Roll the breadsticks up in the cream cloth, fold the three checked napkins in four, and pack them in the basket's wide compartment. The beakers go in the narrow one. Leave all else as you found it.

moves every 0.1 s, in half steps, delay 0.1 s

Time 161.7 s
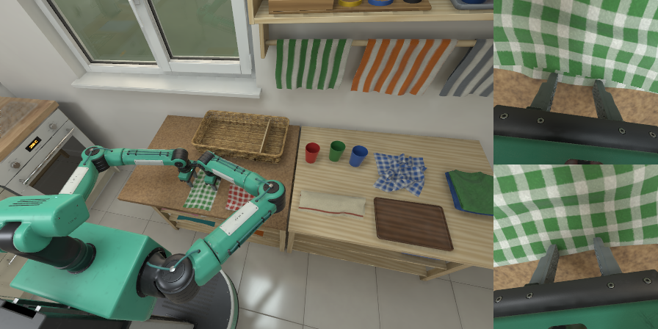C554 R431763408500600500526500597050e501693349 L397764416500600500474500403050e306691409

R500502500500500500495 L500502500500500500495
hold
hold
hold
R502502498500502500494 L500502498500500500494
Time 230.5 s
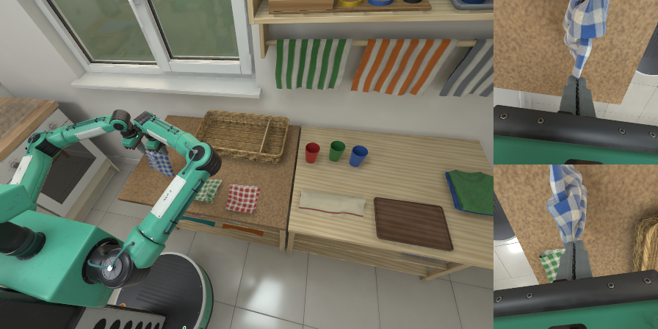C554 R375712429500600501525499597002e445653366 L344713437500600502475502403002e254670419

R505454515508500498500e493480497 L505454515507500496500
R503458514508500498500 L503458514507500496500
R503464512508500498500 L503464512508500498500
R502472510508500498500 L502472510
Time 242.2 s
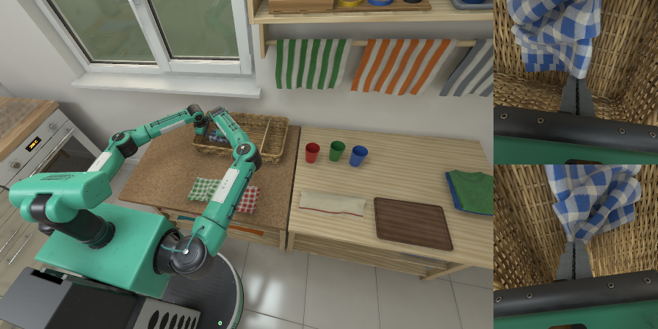C554 R444749475503599512526488596002e480678384 L413750483502599512474512404002e335688424

R489522468486500503500 L489520468486500503500
R492518471488500503500 L490516473488500503500
R493512475490500502500 L493514477490500502500
R496508480492500502500 L494510481492500502500
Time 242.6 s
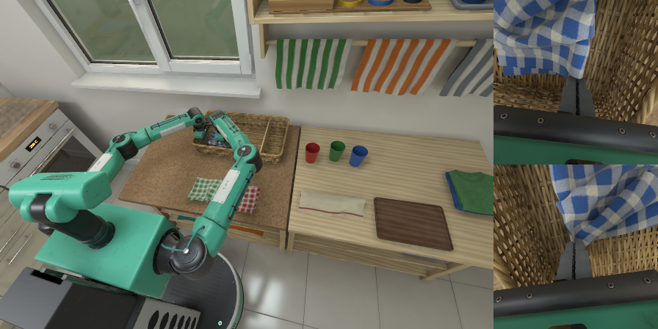C554 R442754469501600503526497596002e481681384 L412755477501600503474503403002e334692424

R497504486494500501500 L497504486494500501500
R498502492 L498502492
L499500494
R499500496
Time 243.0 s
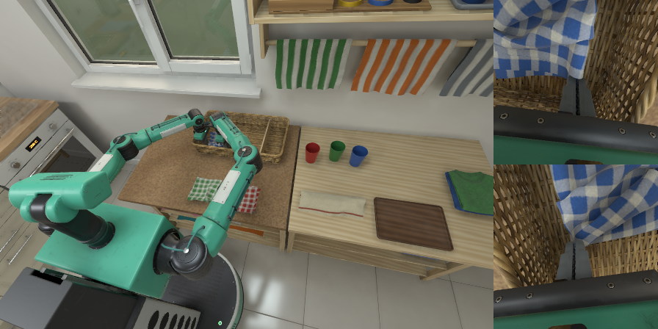C554 R442755467500600500526500596002e481682384 L411756475500600500474500403002e334692424

hold
hold
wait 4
R496506491 L496506493
R495514487500500500514 L495514487500500500514
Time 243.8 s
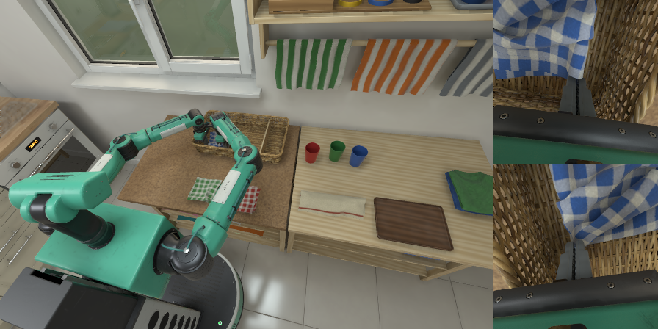C554 R442755467500600500526500596002e481682383 L411756475500600500474500403002e333693424

R497510488 L496510489
L499502494
hold
R500496498
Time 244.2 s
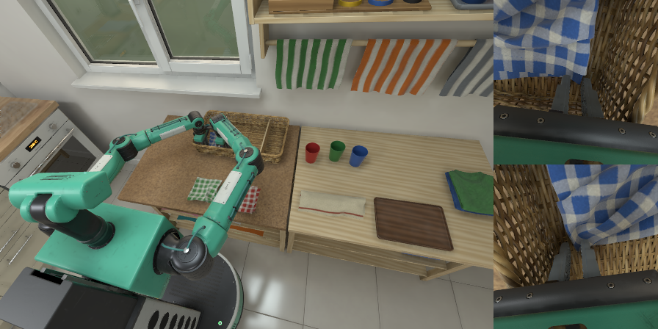C554 R442757465500600500526500596016e482683383 L411758474500600500474500403016e332694424

R498490498 L499490496
R498482498502500500500 L497482497502500500500
R500470500506500499500 L498470500506500499500
R502460502508500498500e507474496 L499460504508500498500
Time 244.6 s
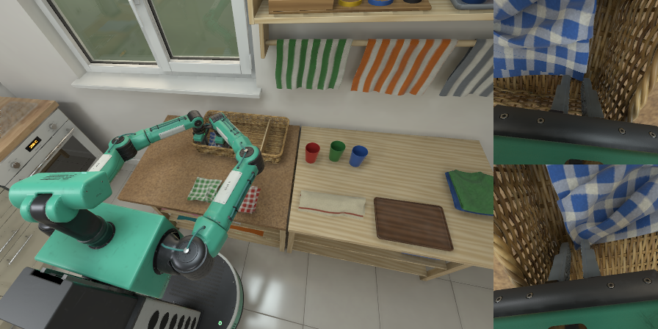C554 R442754465501600502526498596016e483681382 L411755474501600502474502403016e331692424

R506456507508500498500 L498454511508500498500
R509456512508500498500 L499456515508500498500e502476502
R510458518508500498500 L502460518508500498500e506474501
R512460520508500498500 L503458522508500498500
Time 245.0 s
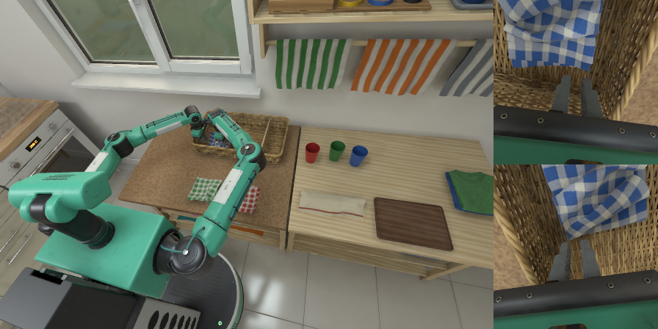C554 R443745469502600508526491596016e484675382 L411746477502600508474509404016e330686425

R512460518507500496500 L501460522508500498500
R510460516507500496500 L500462520508500498500
R504470511506500499500 L501470512505500497500
R504480507504500499500 L501480506503500497500
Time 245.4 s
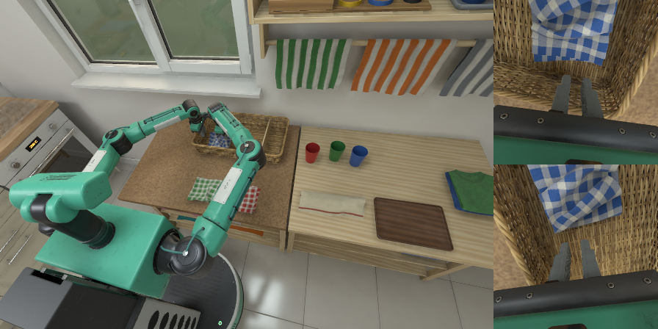C554 R445737472503599513526486596016e484672382 L411738482503599513474514404016e330683425

R503488503 L498488502
R500494498502500500500
R499498496 L500498498
hold
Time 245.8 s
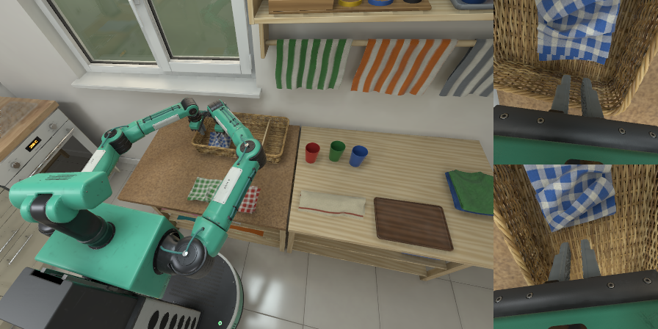C554 R446736473504599515526485595016e485671381 L411737482504599514475514404016e330682425

hold
hold
R497502505502500502500 L494496499
R493508514504500501497 L490494500
R487514525509500502500 L484492503
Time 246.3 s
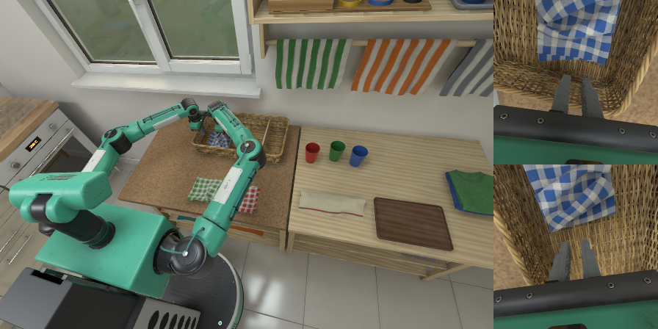C554 R446737474503599516526484595016e484672382 L411737483504599514475514404016e329682425

R481518535511500504500 L480490504
R478522540513500503497 L477488505
R477522544515502503496 L477490505
R477520544515502503500e461522517 L478490503
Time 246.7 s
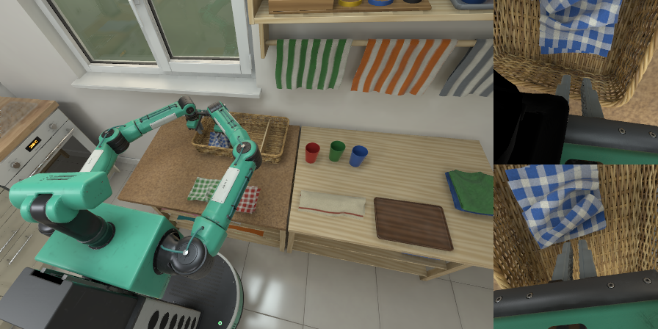C554 R442741483501597524527477594008e478677385 L406735484504599514475515404016e325681426

R477522544515500503500e457524517 L478490503
R478522541515500503500e458530515 L482490502
R480526541515502503497e459534511 L490494500
R486528538515502503500e459530511 Le502494502
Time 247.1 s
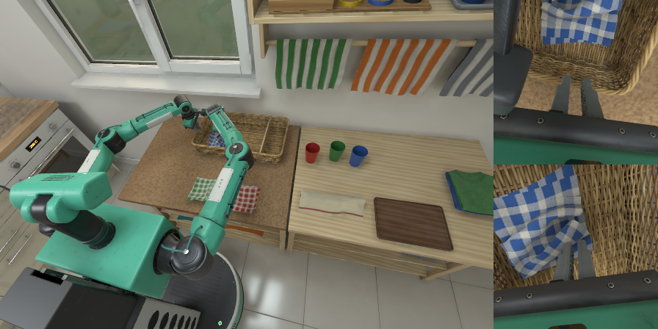C554 R437747493499594534528468590000e470682388 L402733485504599514474515404016e322681426

R488530531515500503500 L498498498
R492522520511500504500 L498496498502500502500
R498516509507502503500 L500498498
R500520502
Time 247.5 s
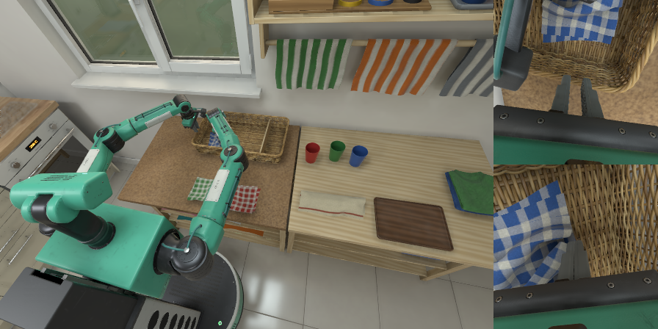C554 R434753499497591542530461587000e466687389 L402733485503599515474515405016e322680426

R502528498502500500500
R501526496
R505518495
R513508493
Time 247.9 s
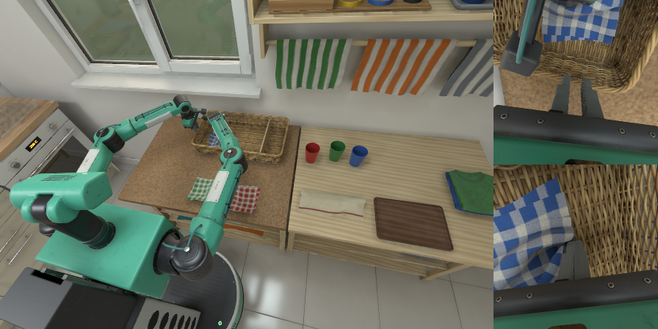C554 R435759500497590543530460587000e465690389 L402733485503599515474515405016e322680426

R521500491
R527500492
R531500493
R531500491
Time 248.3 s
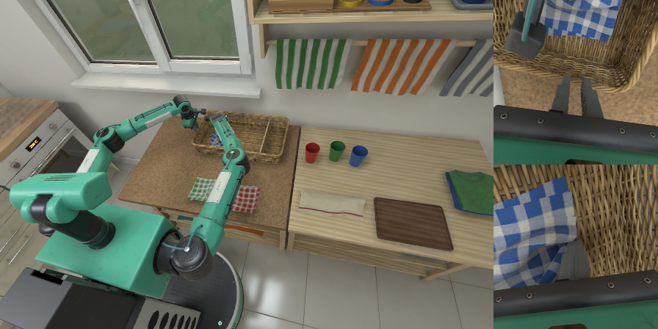C554 R439759499497590543530460586000e469690387 L402733485503599515474515405016e322680426

R529500492
R529500492
R527500492
R523498493e503500497
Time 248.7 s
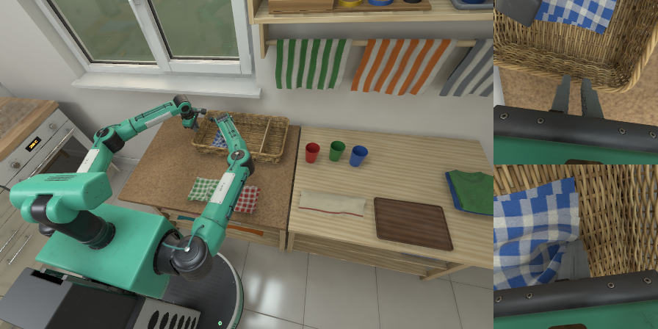C554 R445759498497590543530460586000e474690386 L402733485503599515474515405016e322680426

R519496494e500496500
R515488493
R512476487
R510460481
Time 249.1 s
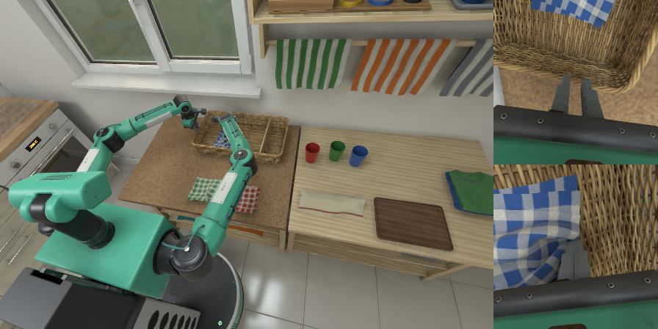C554 R449758497497590543530460587000e478688385 L402733485503599515474515405016e322679426

R509452474
R509444465
R510444459
R510450453
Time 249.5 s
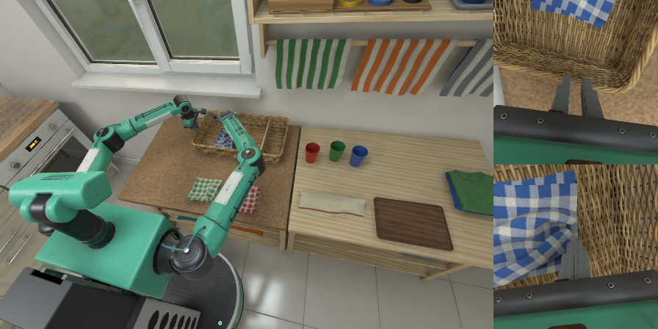C554 R452747491497590543530460586000e488680380 L402733485503599515474515405016e322679426

R508462453
R504480471e519484486
hold
R498498498
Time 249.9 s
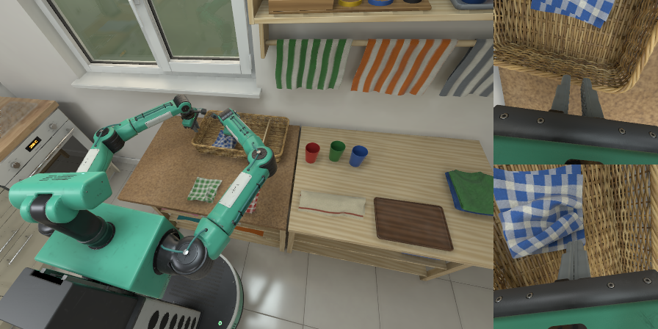C554 R453741483497590543530460586000e494676376 L402733485503599515474515405016e322680426

hold
hold
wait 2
R500496498 L499496496
hold
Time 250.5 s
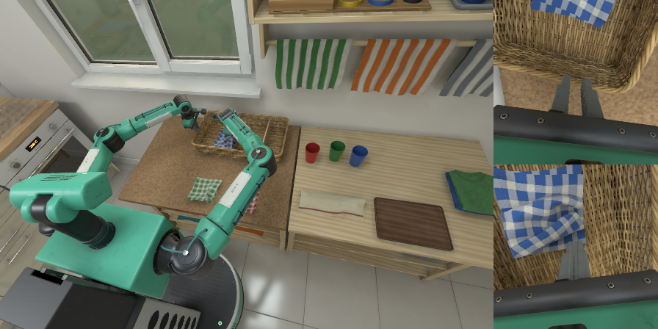C554 R453741483497590543530460587000e494676376 L402733485503599515474515405016e322680426

hold
hold
R498498498500504502500
R498496498499510504507
R498494498497518507500
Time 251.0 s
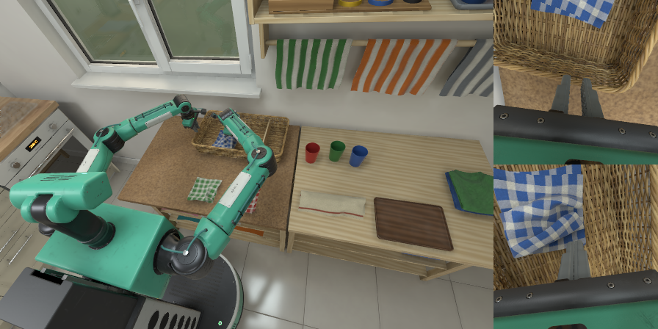C554 R453741483497590543533460586000e494676376 L402733485503599515474515405016e322679426

R496492501498526509508
R493492504498530511500
R493494508499530513504
R494500509499530513500
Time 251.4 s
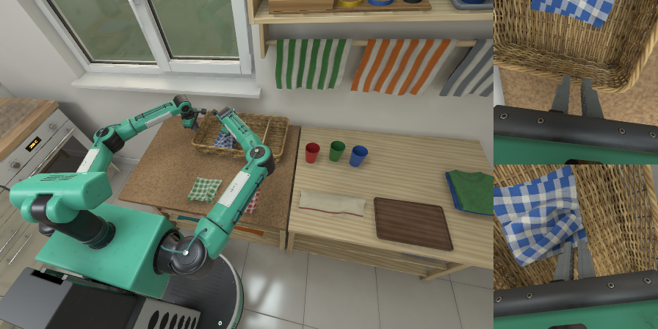C554 R452740484498591542552465578011e492676378 L402733485503599515474515405016e322679426

R492504510498532511505
R492504510498532511500e473506516
R494504509498532511504e477504517
R493506508500532510500e476510513
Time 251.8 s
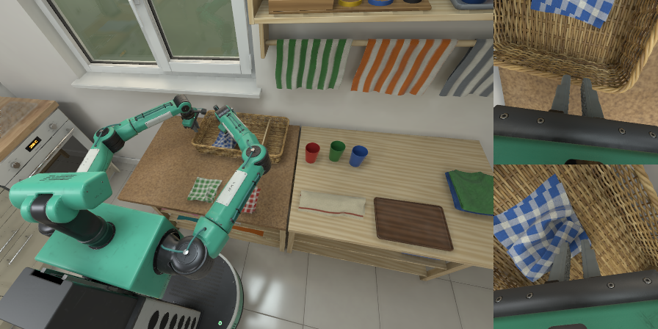C554 R451741487500592540572472563020e487676380 L402733485503599515474515405016e322679426

R495508507500532510504e476514513
R496506509498532511500e474510514
R495508507498532511505e472508514
R497508507500534510500
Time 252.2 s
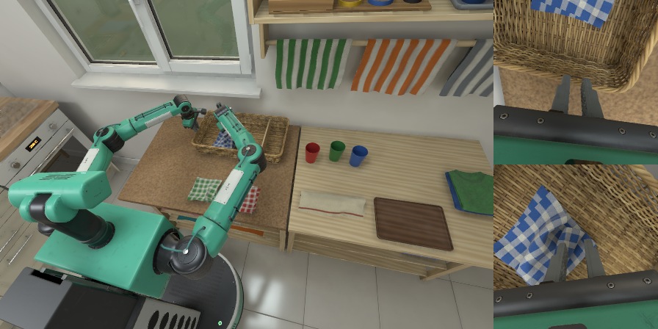C554 R450743489503592539588479543029e483678383 L402733485503599515474515405016e322679426

R495508507501532512504
R497510505501532512500
R497512505500532510504
R497512505500532510500
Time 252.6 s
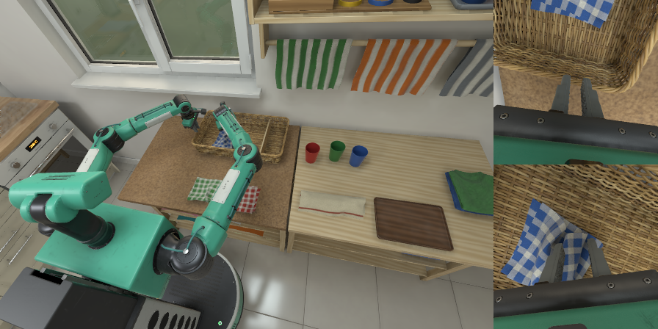C554 R450746491505592538597487519037e479680384 L402733485503599515474515405016e322679426

R497510505502532510504
R500510502502532510500
R500510500500532510500 L500498498
R500510500500532508500
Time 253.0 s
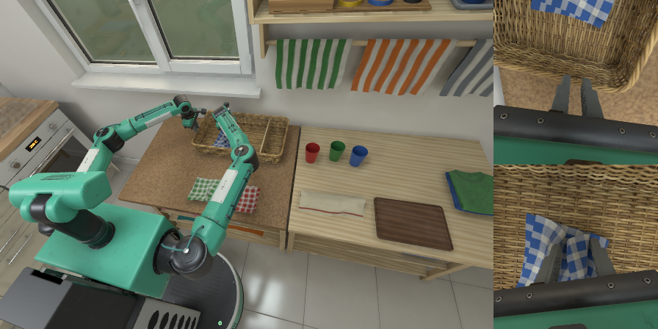C554 R449749493507593537600495495041e476682385 L402733485503599515474515405016e322679426

R500508500502528508503e479504509
R500502498501522506500e484500503
R499500496501514504500 Le506508499
R499514496
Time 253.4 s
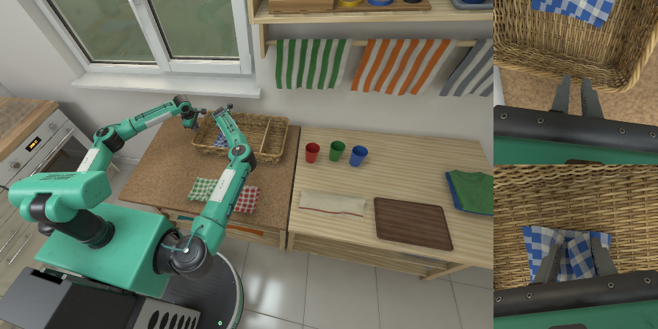C554 R449750493509593536597500475044e475683386 L402733485503599515474515405016e322679426

R502524498
R500526498
R499526496e484516503
R500522498e484512501
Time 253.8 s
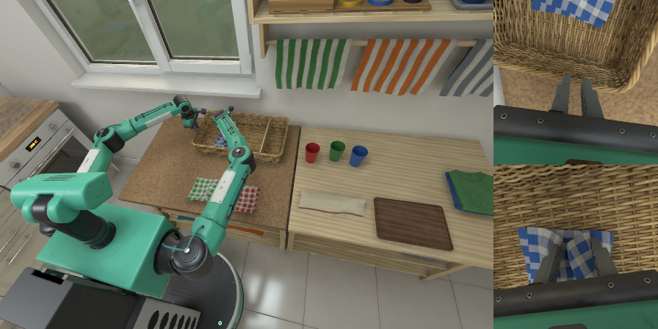C554 R449756493509593536597501474044e474686386 L402733485503599515474515405016e322680426

R500516498
R499508496
hold
hold
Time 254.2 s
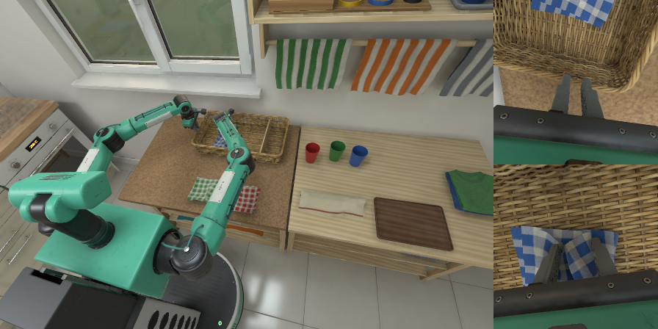C554 R449759493509593536597501474044e473687386 L402733485503599515474515405016e322679426

R503494495500500500493
R505494497
R507494496
R505496495500500500493
